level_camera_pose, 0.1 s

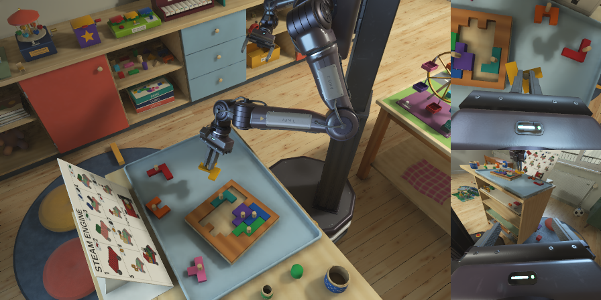R 95 909 1423, -39 30 -87, -92 -23 33, 110. L -101 930 783, -33 88 -34, -72 0 69, 12. Base. Camera 1036, -4 74 67, 100 5 0
R524727606461530413408477533110 L475732446467588466428500569012 B500500500

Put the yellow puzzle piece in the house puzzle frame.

L479732433464588469435500576007
